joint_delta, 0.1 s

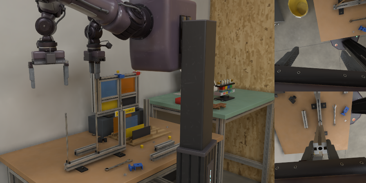R joints 120 18 -115 109 -66 22 104, 422 -38 1152, 0 0 -100, -97 25 1, 30. L joints 147 68 -141 129 -82 17 -67, 362 306 1169, -1 0 -100, -50 -87 0, 110. Torso joints 891. Base. Camera -467 1083 1344, 49 -85 -19, -86 -50 -1

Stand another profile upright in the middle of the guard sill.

R468485469492531463504470 L499499499498501500498500 B500500500
